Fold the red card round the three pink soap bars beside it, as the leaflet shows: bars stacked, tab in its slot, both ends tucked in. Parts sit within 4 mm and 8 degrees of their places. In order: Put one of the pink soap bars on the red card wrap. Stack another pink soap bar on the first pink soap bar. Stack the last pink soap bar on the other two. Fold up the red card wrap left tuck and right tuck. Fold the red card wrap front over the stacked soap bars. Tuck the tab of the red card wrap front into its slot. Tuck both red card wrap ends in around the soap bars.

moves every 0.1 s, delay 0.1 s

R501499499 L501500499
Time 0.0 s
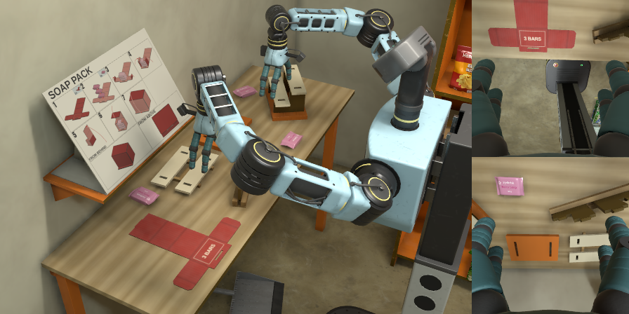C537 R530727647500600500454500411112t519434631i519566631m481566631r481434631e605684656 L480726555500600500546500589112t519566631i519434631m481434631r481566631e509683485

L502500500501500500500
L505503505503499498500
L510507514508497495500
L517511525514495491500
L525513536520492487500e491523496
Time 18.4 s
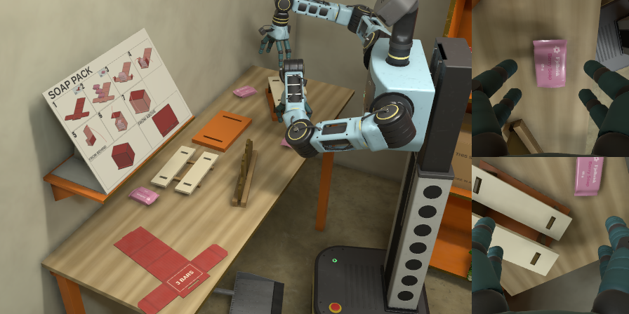C537 R535758755488599492446500584112t519435631i519565631m481565631r481435631e616721751 L549780675507599512585500447069t519543631i519458631m481458631r481543631e549743594

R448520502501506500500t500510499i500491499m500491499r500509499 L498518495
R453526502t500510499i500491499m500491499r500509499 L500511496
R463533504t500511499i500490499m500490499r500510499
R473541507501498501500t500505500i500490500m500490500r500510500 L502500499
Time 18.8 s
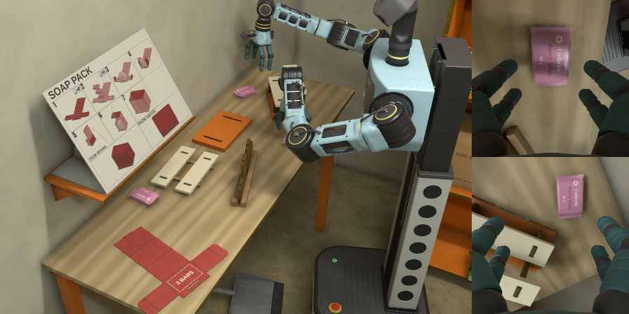C537 R518765756488599492451501587094t519446631i519556631m481556631r481445631e597733744 L548787674507599512586500449069t519543631i519458631m481458631r481543631e550746592

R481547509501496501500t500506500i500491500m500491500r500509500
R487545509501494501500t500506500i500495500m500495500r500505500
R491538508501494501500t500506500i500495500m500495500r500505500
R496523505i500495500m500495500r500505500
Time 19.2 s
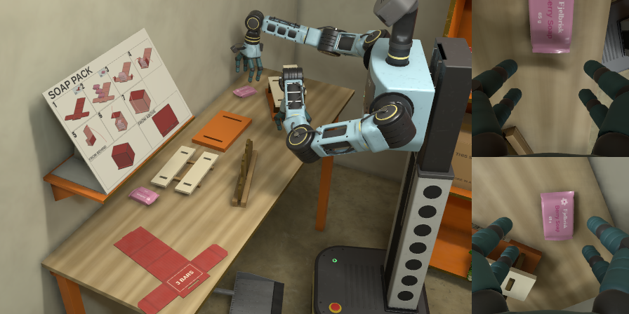C537 R510781759489599492448501585075t519454631i519546631m481546631r481454631e588736739 L549787674507599512586500449069t519543631i519458631m481458631r481543631e550746592

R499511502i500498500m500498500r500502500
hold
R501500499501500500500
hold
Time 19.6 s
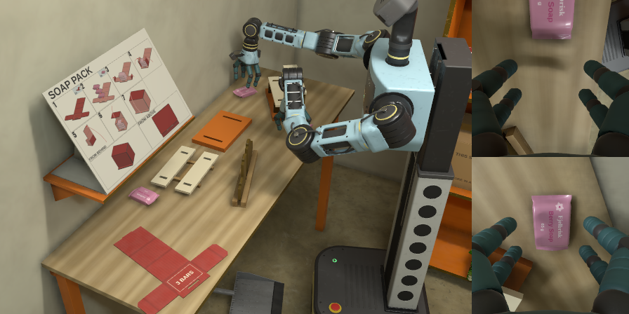C537 R508787761488599492445500584069t519457631i519542631m481542631r481458631e586738738 L549787674507599512586500449069t519543631i519458631m481458631r481543631e550746592

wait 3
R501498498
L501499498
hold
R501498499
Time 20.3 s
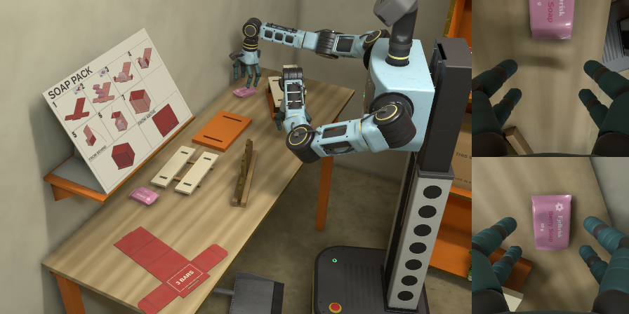C537 R508787761489599492445500584069t519457631i519542631m481542631r481458631e586738738 L549787674507599512586500449069t519543631i519458631m481458631r481543631e550746592

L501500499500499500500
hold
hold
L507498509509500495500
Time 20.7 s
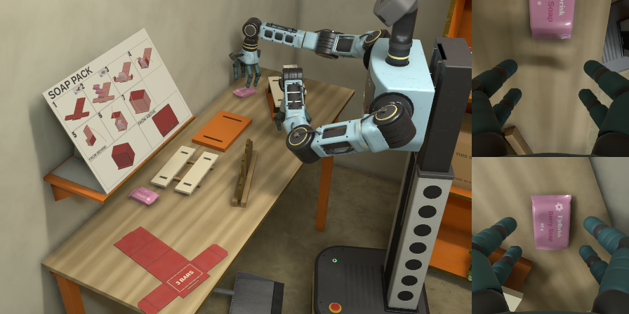C537 R508787761489599492445500584069t519457631i519542631m481542631r481458631e586737738 L549787674507599512587500450069t519543631i519458631m481458631r481543631e550746592

L513496519517500490500
L518495527523500487500
L519494529525500486500
L518495528524500487500
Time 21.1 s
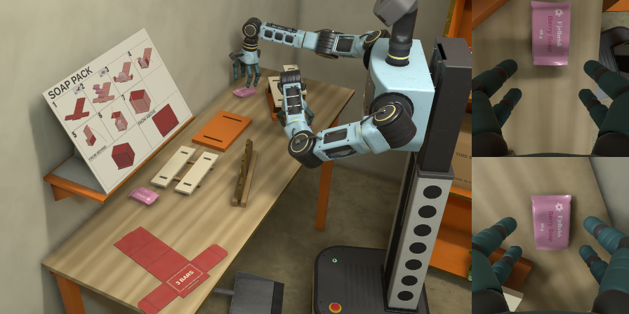C537 R508787761489599492445500584069t519457631i519542631m481542631r481458631e586737738 L553786682518594531586500450069t519543631i519458631m481458631r481543631e551750591

L516496524521500489500
L510497515514500493500
L506498506507500496500
L502499501
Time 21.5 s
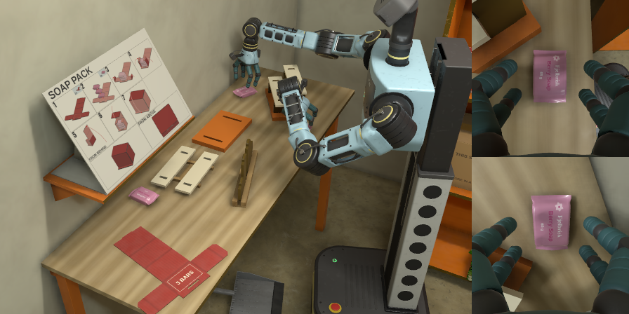C537 R508787761489599492445500584069t519457631i519542631m481542631r481458631e586737738 L558784690529582549586500450069t519543631i519458631m481458631r481543631e556757589

hold
hold
R501509499 L503509503
R501518499 L506518507
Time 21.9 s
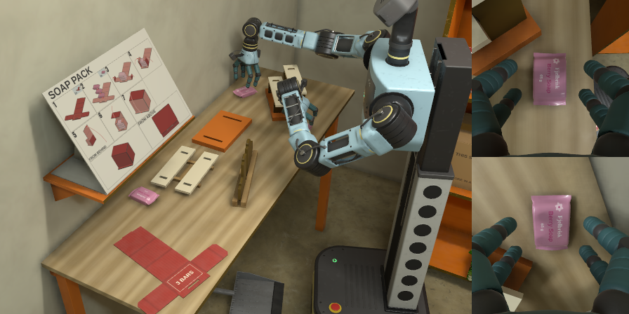C537 R508787761488599492445500584069t519457631i519542631m481542631r481458631e586737738 L558784690530581551586500450069t519543631i519458631m481458631r481543631e556757589

R501524499 L507524509
R501523500 L507524509
R501521499 L506522508
R501518499 L505519506
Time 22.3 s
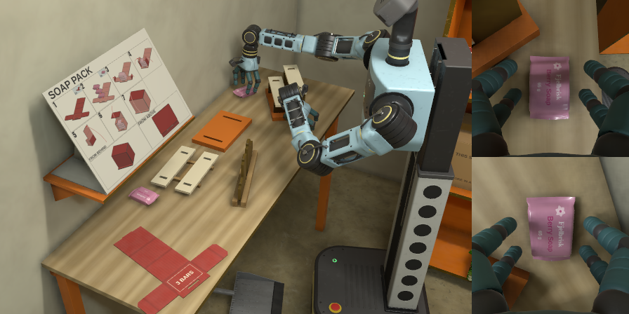C537 R508795761489599492445500584069t519457631i519542631m481542631r481458631e586740736 L561793694530581551586500450069t519543631i519458631m481458631r481543631e559759591

R502511499 L504512503
hold
hold
R501499498t500506500i500494500m500494500r500506500 Lt500494500i500506500m500506500r500494500
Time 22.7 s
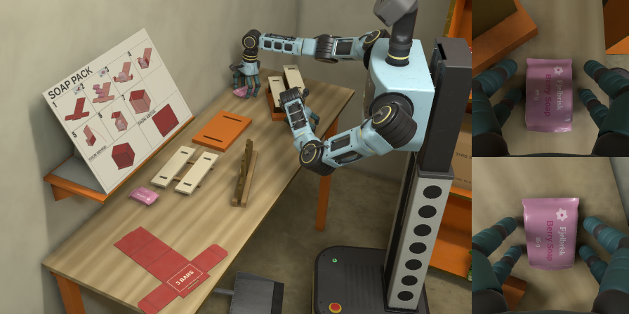C537 R508799761489599492445500584069t519457631i519542631m481542631r481458631e585741735 L562797695530581551586500450069t519543631i519458631m481458631r481543631e561760592

Rt500513500i500488500m500488500r500512500 Lt500488500i500512500m500512500r500488500
Rt500511500 Lt500488500i500512500m500512500r500488500
Rt500504500i500494500m500494500r500506500 Lt500488500i500512500m500512500r500488500
Rt500505499i500491498m500491498r500509498 Lt500499500i500502500m500502500r500498500
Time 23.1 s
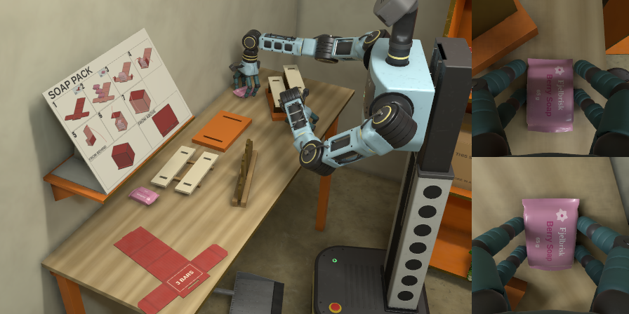C537 R508799761489599492445500584051t519467631i519534631m481534631r481466631e585741735 L562797695530581551586500450047t519531631i519468631m481466631r481534631e561760592

Rt500507499i500488498m500488498r500512498 Lt500499500i500504499m500507499r500493499
Rr500511498 Lt500497498i500508497m500512497r500488497
Li500508498
Lt500497499r500488498
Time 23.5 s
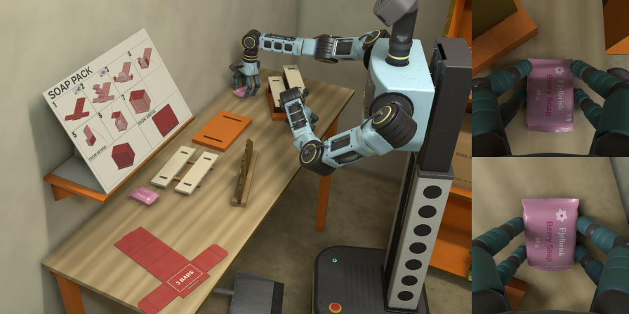C537 R508799761489599492445500584050t519467631i519533631m481533631r481467631e585741735 L562797695530581551586500450035t519527630i519475630m481467631r481533631e561760592

Li500502500m500512498r500488498
hold
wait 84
R501483494500498500500 L499485494
R501469486500497500500 L496473485500499500500
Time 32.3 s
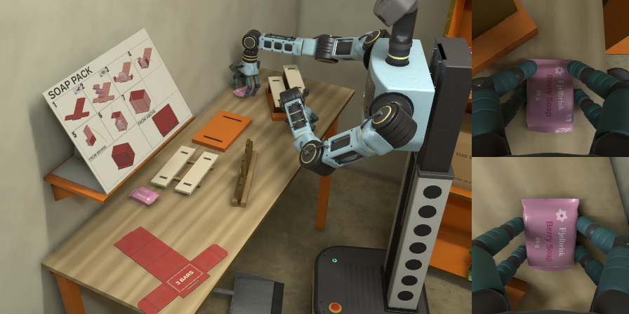C537 R508799761489599492445500584050t519467631i519533631m481533631r481467631e585741735 L562797695530581551586500450030t519525630i519478629m481467631r481533631e561760592

R501463466500494500500e510495509 L489471465500496500500e485500469
R502467445500491500500 L483479445500494500500
R504471431500488500500 L478486431500493500500
R506473426500486500500 L477489427500494500500
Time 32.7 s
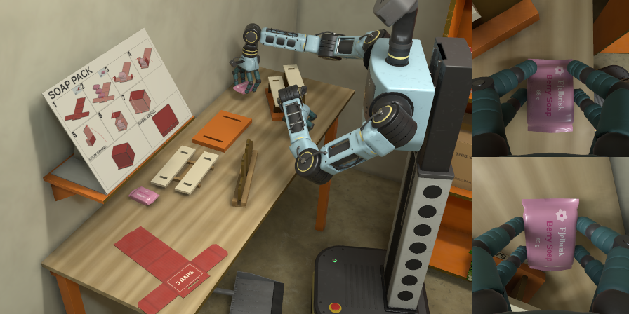C537 R508788748489599492438499579050t519467631i519533631m481533631r481467631e589740738 L557788682527581553589500454030t519525630i519478629m481467631r481533631e556760582

R508475426499486500500 L477489427500494500500
R511477426499486500500 L477489427499494500500
R513478427499486499500 L477490427499493499500
R515478427499485499500 L477490427499493499500
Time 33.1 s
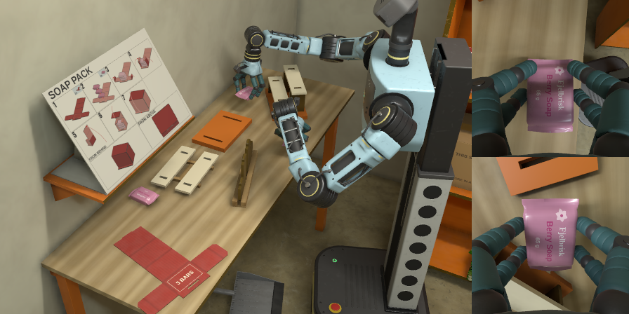C537 R510780726490599491427499569050t519467631i519533631m481533631r481467631e590742738 L549784660523581555592501461030t519525630i519479629m481467631r481533631e556762559

R517478426499485499500e486499492 L477490427500493500500
R518479426499485500500e484492494 L477489427500493500500
R519480426499485500500e480486494 L477489427499493500500
R520480427499485499500e476484491 L477490427499494500500
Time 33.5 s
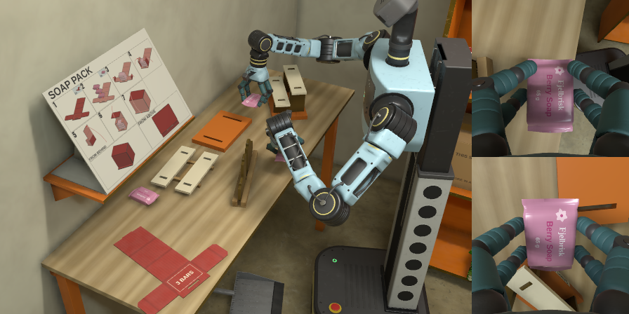C537 R516772697492599489415499553050t519467631i519533631m481533631r481467631e586742735 L539780631517580557596501471030t519525630i519479629m481467631r481533631e561759536

R521480427499486499500e472483487 L477490427499494500500
R521481427499486499500e468479483 L477490427499493500500
R521481427499485499500e466480477 L478489430499493500500
R521481428499485499500e465480472 L479490435500494500500
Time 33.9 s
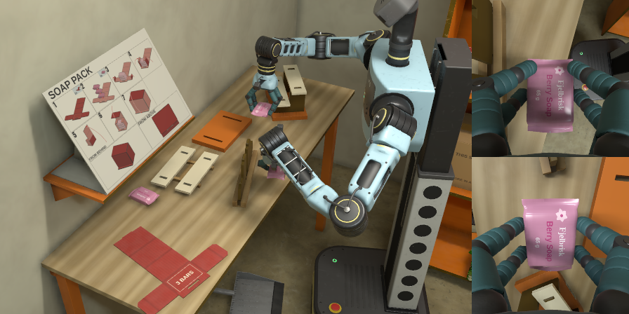C537 R523765671494599488407499537050t519467631i519533631m481533631r481467631e577736731 L530777606512581558598500479030t519525630i519479629m481467631r481533631e570749518

R521482431499486500500e466480468 L483491447500495500500
R519483437499487500500e469480467 L487494460500496500500
R516486449499489500500e476485471 L493496477
R512489462499492500500
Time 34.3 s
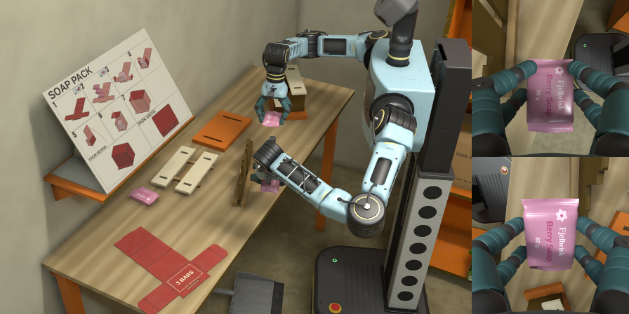C537 R529759647497599488402499521050t519467631i519533631m481533631r481467631e565729721 L524774588509580559599500485030t519525630i519479629m481467631r481533631e577739508

R508494478
R504497491499498500500 L501499501499500500500
hold
hold
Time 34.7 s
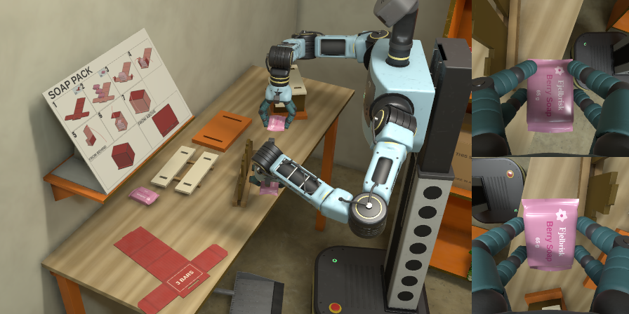C537 R531757639498599487401500515050t519467631i519533631m481533631r481467631e560726714 L523774586509581558599500485030t519525630i519479629m481467631r481533631e578738507

hold
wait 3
R501500502 L502500502
hold
hold
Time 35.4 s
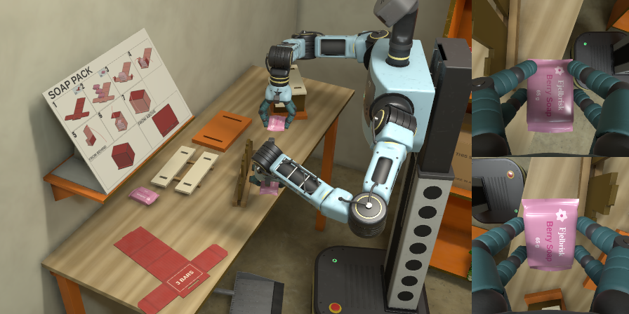C537 R531757639498599487401500515050t519467631i519533631m481533631r481467631e560727714 L523774586509581558599500485030t519525630i519479629m481467631r481533631e578738507

L501499501
R501499501
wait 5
B500501499
B500503499
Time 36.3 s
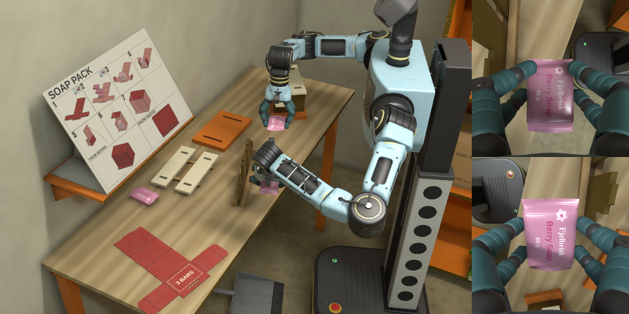C537 R531757639498599487401500515050t519467631i519533631m481533631r481467631e560727714 L523774587509581558599500485030t519525630i519479629m481467631r481533631e578738507

B500504499
B500505498
B501506497
B501507497
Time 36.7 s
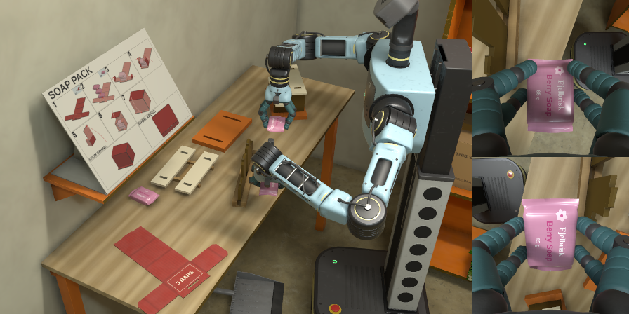C537 R531757638498599487401500516050t519467631i519533631m481533631r481467631e560727713 L523774585509581558599500484030t519525630i519479629m481467631r481533631e577738506

B500508497
B500509496
B500509496
B501509496
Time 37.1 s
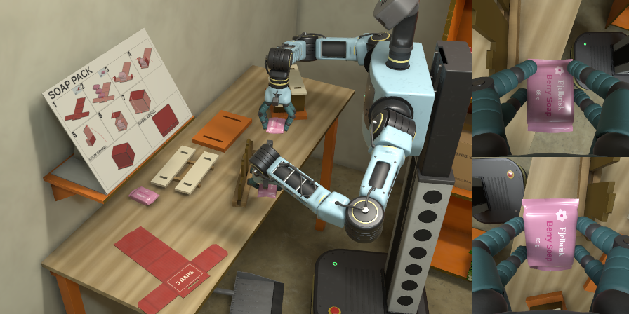C537 R531757636497599487401500517050t519467631i519533631m481533631r481467631e560727710 L522774583510581558599500483030t519525630i519479629m481467631r481533631e575738503

B501510496
B501511496
B500511496
B500510495
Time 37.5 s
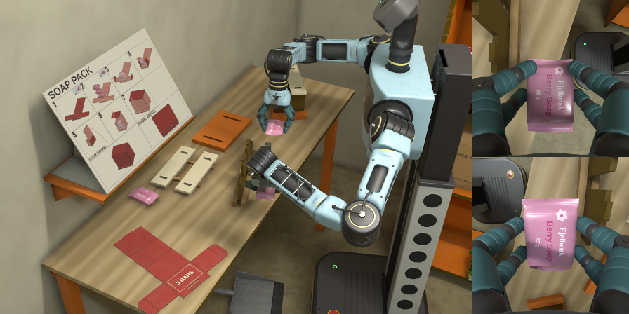C537 R530757633497599487402500518050t519467631i519533631m481533631r481467631e561727707 L520774580511581558598500482030t519525630i519479629m481467631r481533631e573738499

B500510495
B501510496
B501510497
B501509497
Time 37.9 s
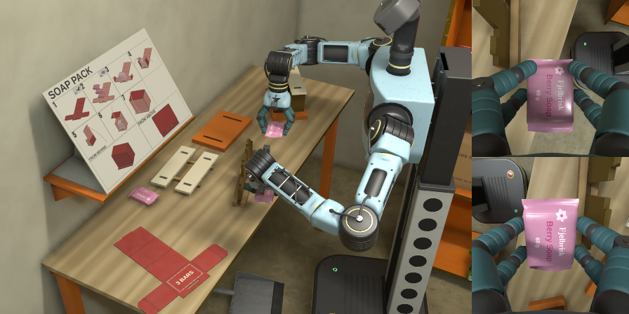C537 R529757630497599487402500519050t519467631i519533631m481533631r481467631e561727704 L519774577511581558598500481030t519525630i519479629m481467631r481533631e571738496

B500508496
B500507496
B500506497
B500505498
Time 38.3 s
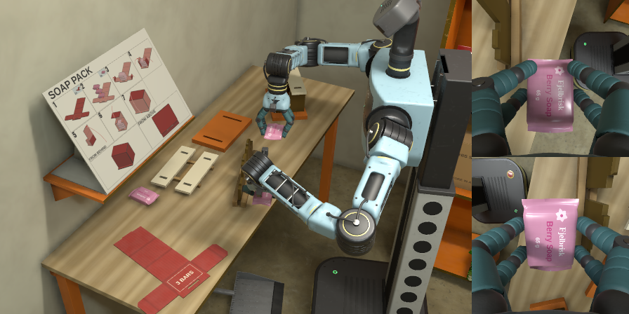C537 R529757627497599487402500520050t519467631i519533631m481533631r481467631e561727701 L518774575512581558598500480030t519525630i519479629m481467631r481533631e568738493

B500504499
B500503499
hold
hold
